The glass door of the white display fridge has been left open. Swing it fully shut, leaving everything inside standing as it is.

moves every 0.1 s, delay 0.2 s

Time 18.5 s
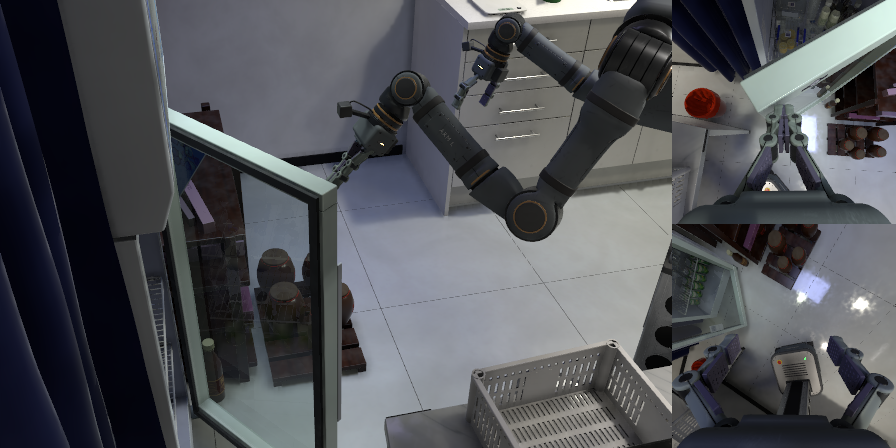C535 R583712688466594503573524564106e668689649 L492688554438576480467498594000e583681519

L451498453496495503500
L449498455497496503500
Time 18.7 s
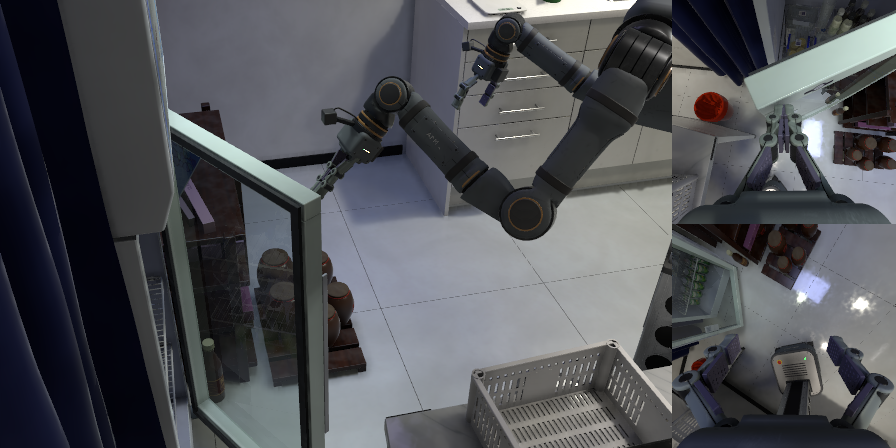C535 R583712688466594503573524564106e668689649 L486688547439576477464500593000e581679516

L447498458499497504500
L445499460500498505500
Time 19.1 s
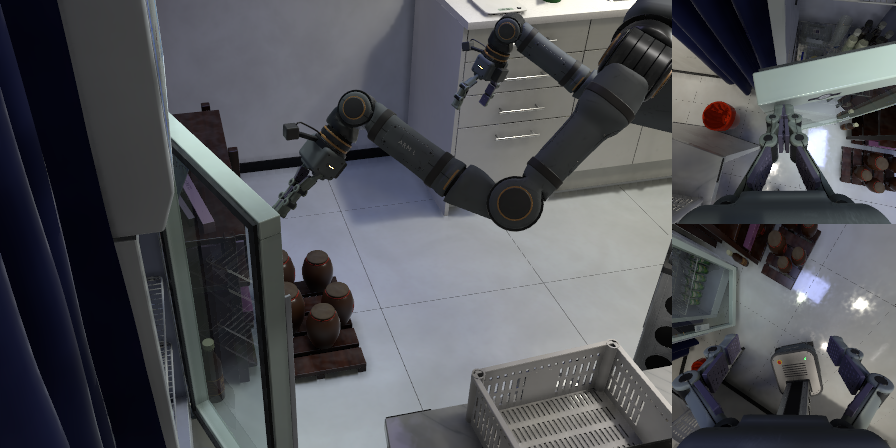C535 R583712688466594503573524564106e668689649 L469687532438573471460502592000e573671511

L446499471502500508500
L450500476502501509500
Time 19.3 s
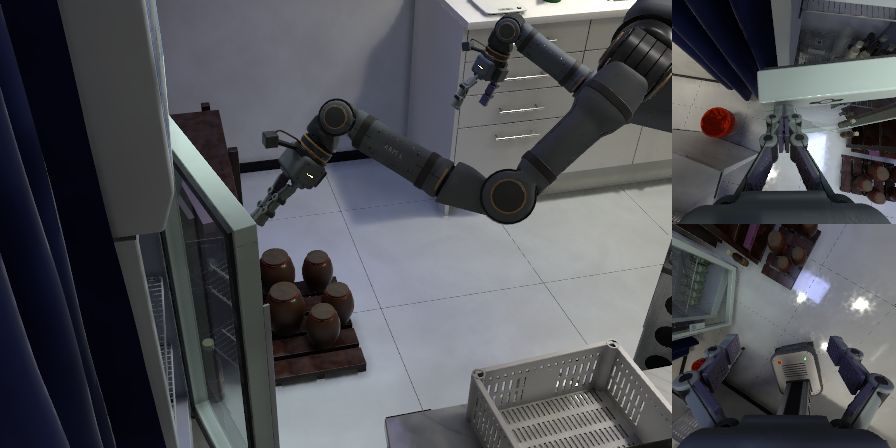C535 R583712688466594503573524564106e668689649 L459688525436571471459500591000e570667511

L455499481502501510500
L460499486502502509500
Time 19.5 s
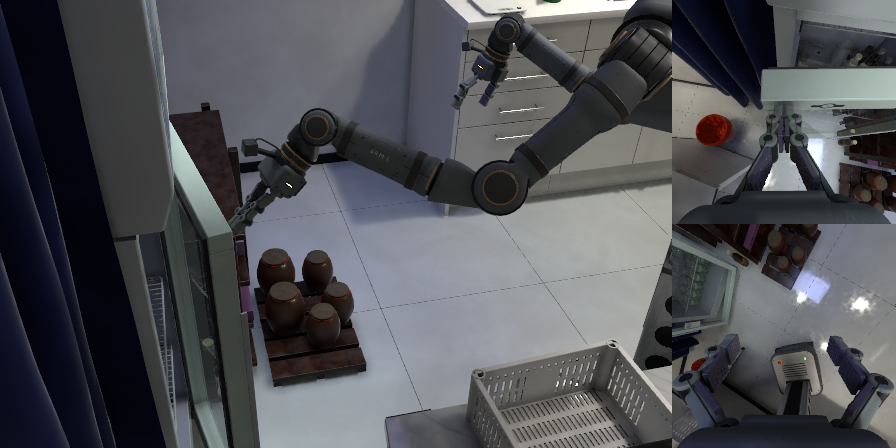C535 R582712688466594503573524564106e668689649 L447688519433569472459496591000e564662515

L466499489502502509500
L472499492502502508500
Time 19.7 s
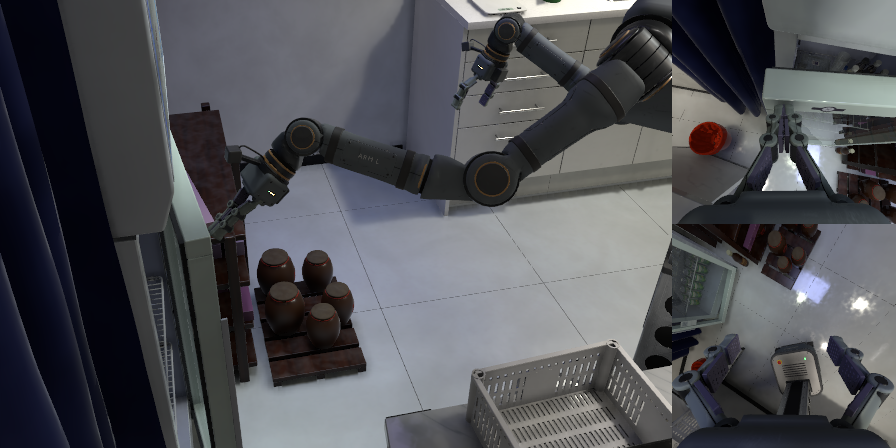C535 R582712688466594503573524564106e668689649 L442688516430566473459494591000e562661516

L479500495501502506500
L486499498501502505500
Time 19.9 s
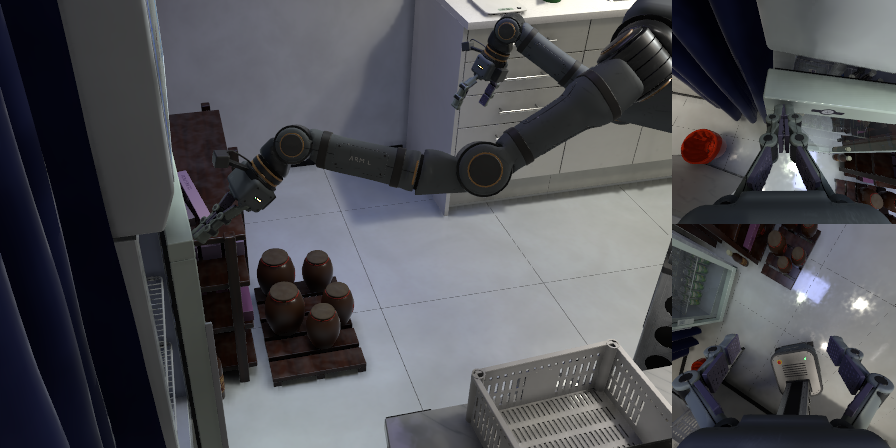C535 R582712688466594503573524564106e668689649 L436688513427563475460491591000e559657519

L493499502500501503500
hold
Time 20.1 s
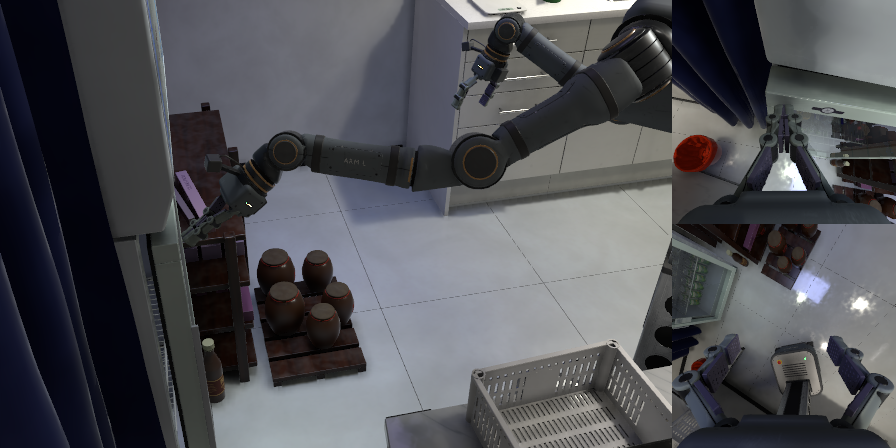C535 R582712688466594503573524564106e668689649 L432688512425561476461489591000e557654521

hold
hold
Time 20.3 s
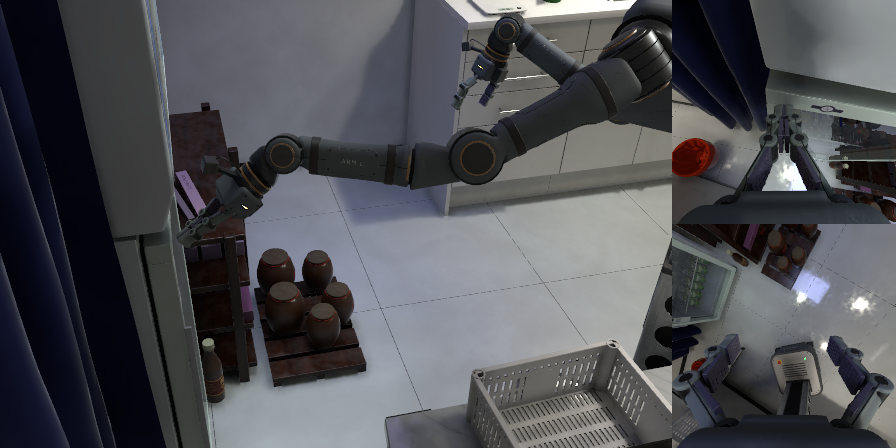C535 R582712688466594503573524564106e668689649 L430688512424560476462488592000e556653522

hold
hold
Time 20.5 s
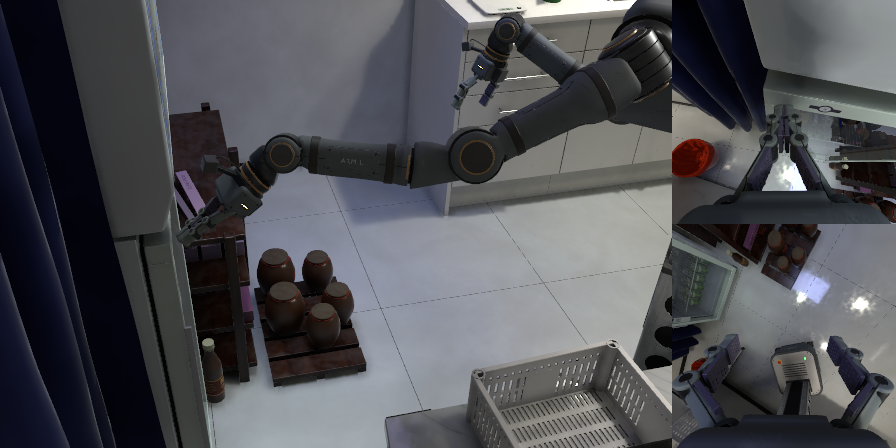C535 R583712688466594503573524564106e668689649 L430688512423560476462488592000e556653522

L502498500
L505498501500500499500
L516498505499500497500
L530497510498499494540
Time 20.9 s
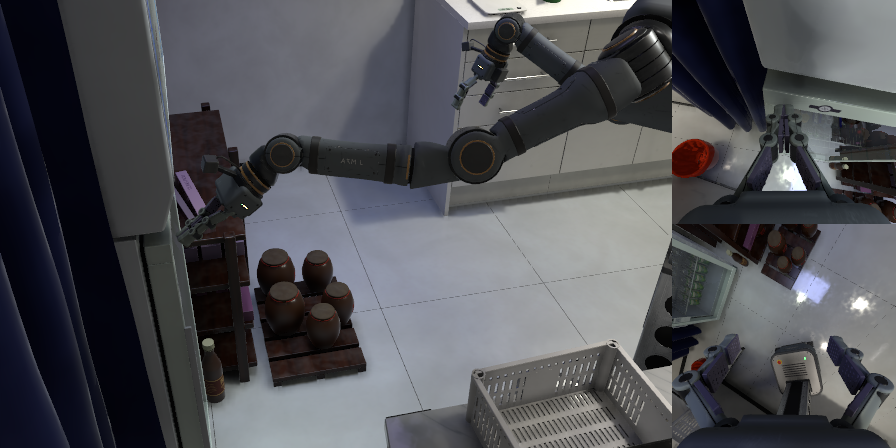C535 R582712688466594503573524564106e668689649 L430688512423560476462488592000e556653523

L546497516497499491540
L556497521497498490540
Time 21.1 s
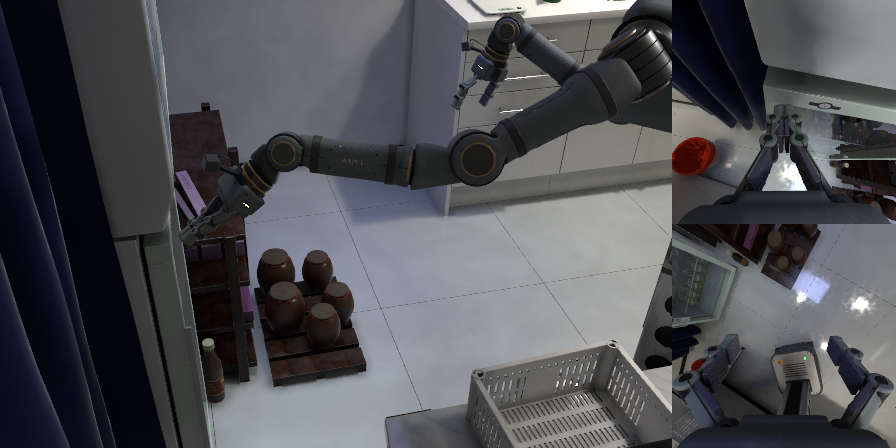C535 R582712688466594503573524564106e668689649 L432688513425561476462489592000e556654522

L560498525497499490540
L558498527498499491540
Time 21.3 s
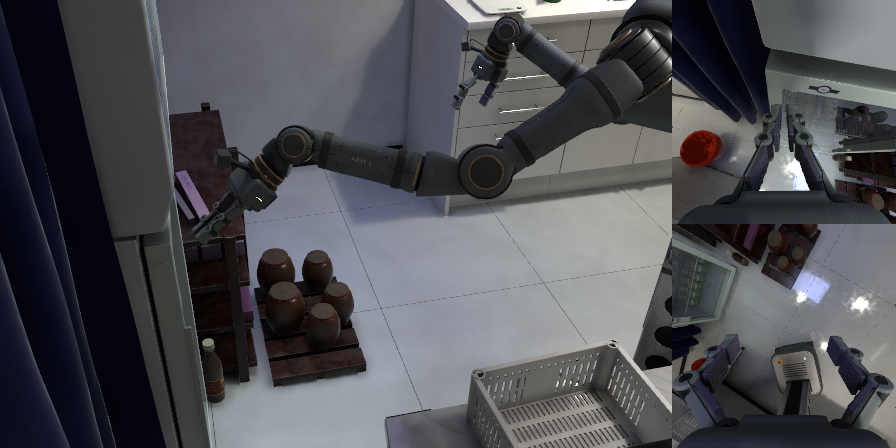C535 R582712688466594503573524564106e668689649 L439688516428564474461493592012e560658518

L550498526498500492540
L540499522499500494540
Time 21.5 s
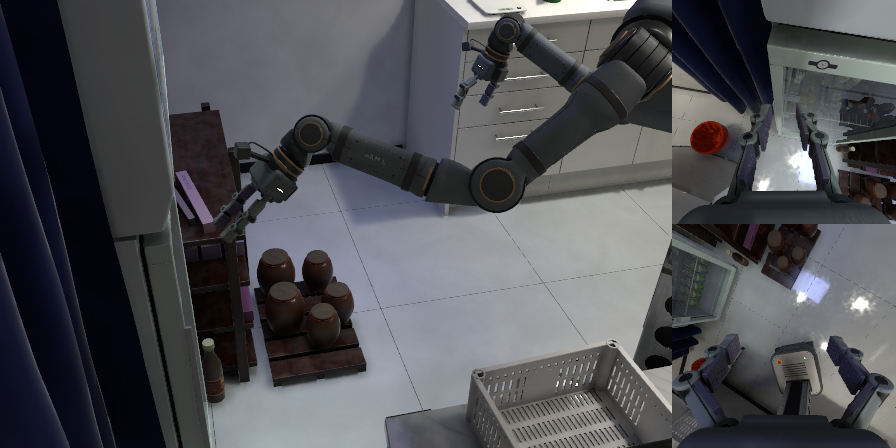C535 R583712688466594503573524564106e668689649 L449688520431567472460496591039e565663514

L525499514499500496540
L513500507500500498532
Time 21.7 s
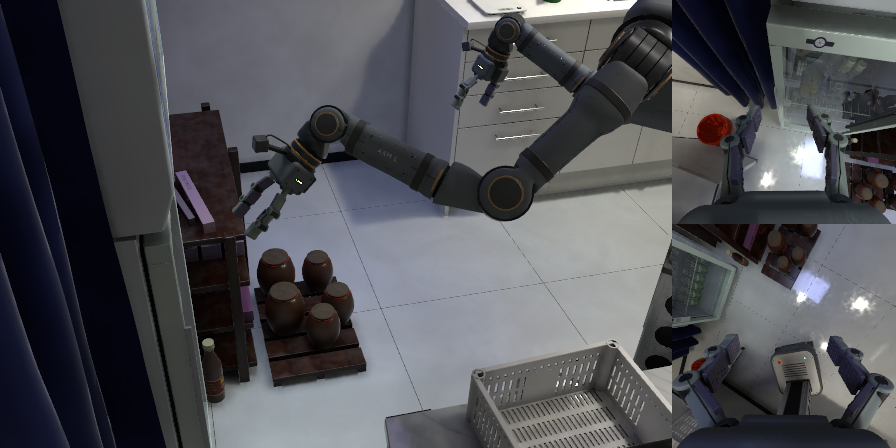C535 R583712688466594503573524564106e668689649 L457687525434570472459499591067e568666512

L505499502
hold
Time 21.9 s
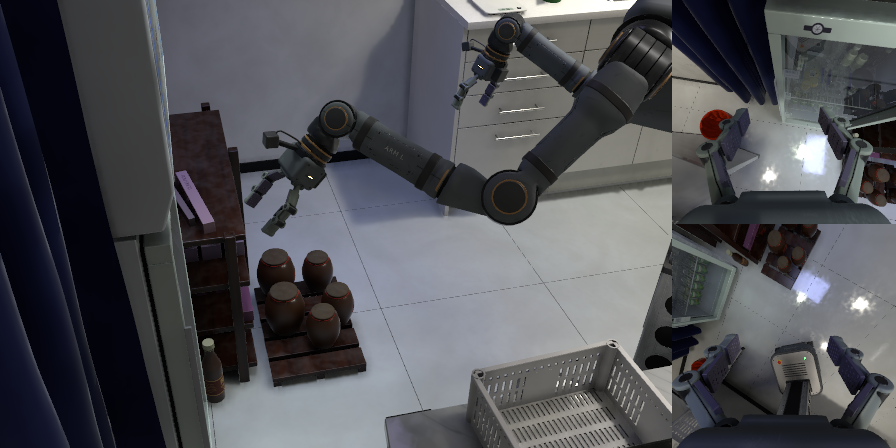C535 R583712688466594503573524564106e668689649 L461688527436571471459500591095e570667511

hold
hold
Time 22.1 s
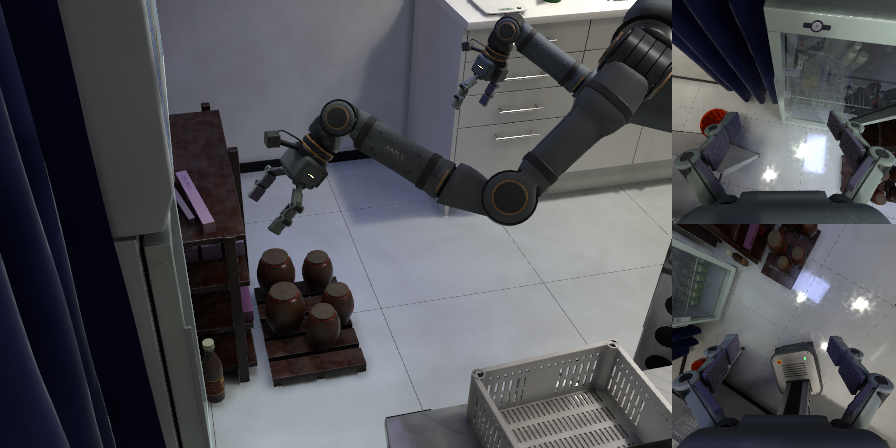C535 R582712688466594503573524564106e668689649 L462688527436571471460500591106e570668511

hold
L502498500
L503497500
hold
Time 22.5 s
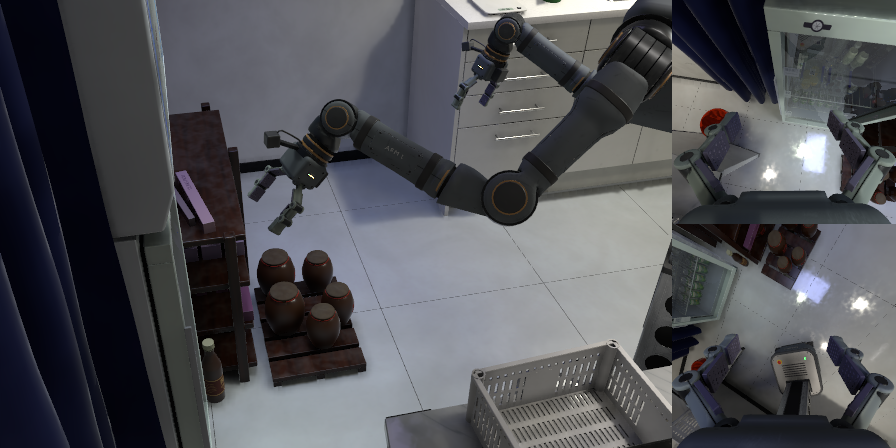C535 R582712688466594503573524564106e668689649 L462688527436571472460500591106e570668511

hold
hold
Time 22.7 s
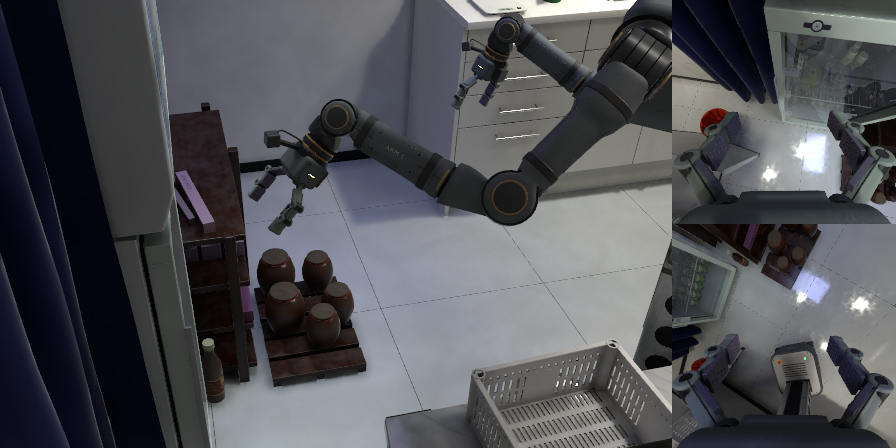C535 R582712688466594503573524564106e668689649 L462687527436571472460500591106e570668511

hold
hold
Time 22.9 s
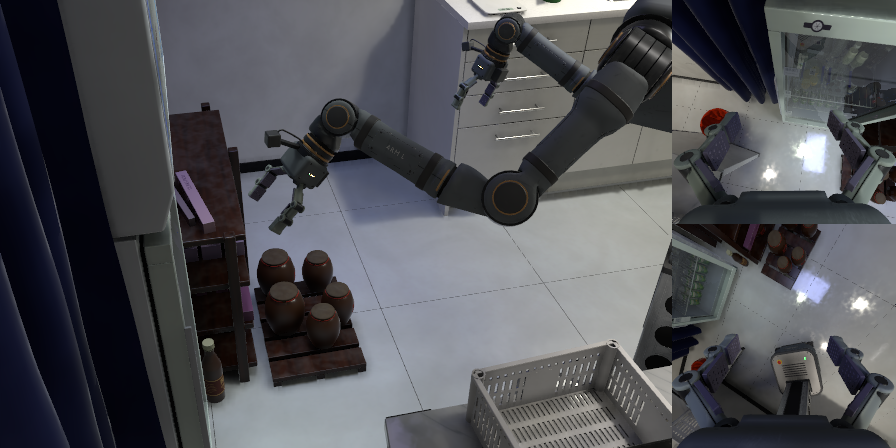C535 R583712688466594503573524564106e668689649 L462687527436571472460500591106e570667510

hold
hold
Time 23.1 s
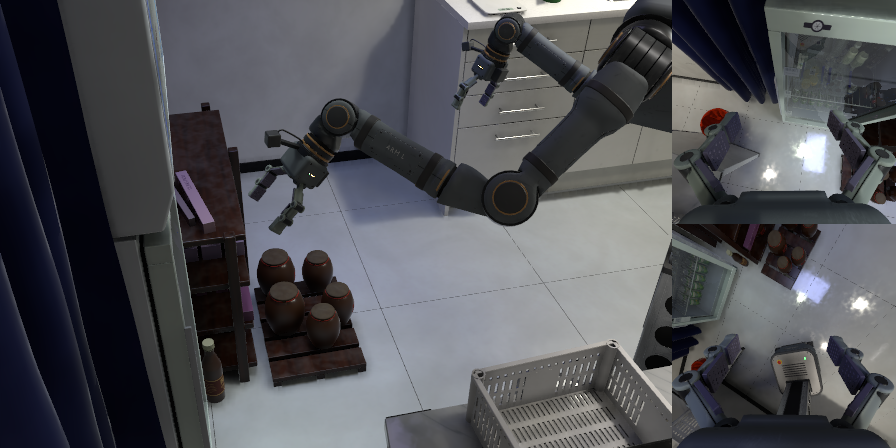C535 R583712688466594503573524564106e668689649 L462687527436571472460500591106e570667510

hold
hold
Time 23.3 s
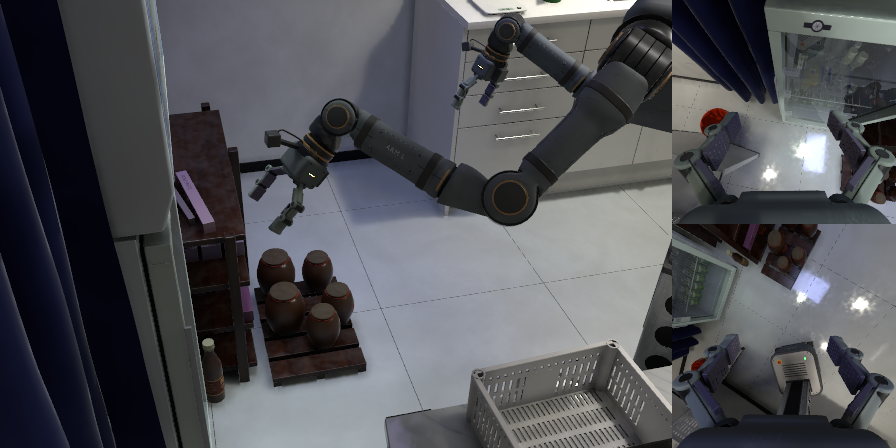C535 R582712688466594503573524564106e668689649 L462687527436571472460500591106e570667510

hold
hold
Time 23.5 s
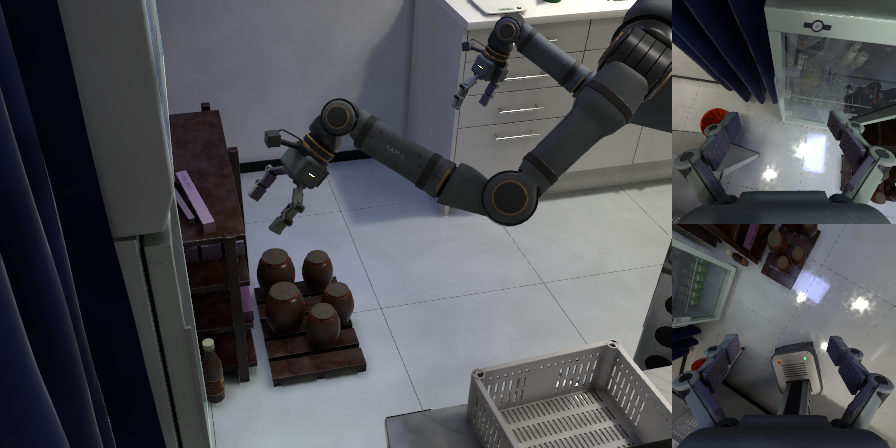C535 R582712688466594503573524564106e668689649 L462687527436571472460500591106e570667510

done
